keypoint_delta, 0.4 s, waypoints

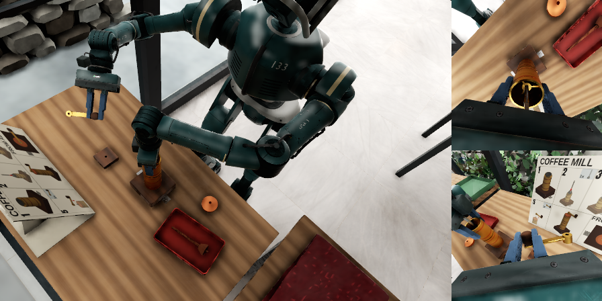R -249 752 523, -3 56 -83, -100 -1 3, 20. L -80 814 417, 0 100 0, -5 0 -100, 55. Base. Camera 1754, 15 85 50, 99 -17 0

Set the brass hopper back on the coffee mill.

R500500500480500500520500499 L500501500500500487500500514
